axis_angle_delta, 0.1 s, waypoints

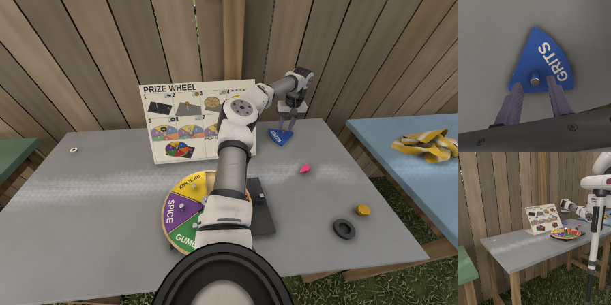R 844 -316 55, 1 1 -100, 13 99 1, 35. Base. Camera 249 -7 548, 68 -6 -73, -9 -100 0

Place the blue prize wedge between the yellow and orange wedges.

position: 0.1 0.1 -2.5
base: 0.0 0.0 0.0
